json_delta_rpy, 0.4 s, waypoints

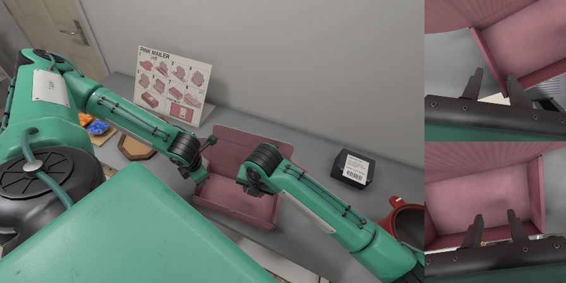R 438 151 913, 14 5 -99, 31 -95 0, 40. L 368 325 906, 23 1 -97, -30 -95 -8, 40. Base. Head 40 49. Camera 114 53 1522, 50 42 -76, 64 -77 0

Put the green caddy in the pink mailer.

{"right": {"position": {"x": 0.8, "y": 0.1, "z": -0.5}, "rotation": {"roll": -0.1, "pitch": -0.2, "yaw": 0.0}}, "left": {"position": {"x": -1.2, "y": 0.1, "z": -0.1}, "rotation": {"roll": 2.0, "pitch": 6.5, "yaw": -28.7}}, "base": {"forward": 0.1, "left": -0.2, "turn_left": 0.0}, "head": {"pan": -0.1, "tilt": 0.0}}
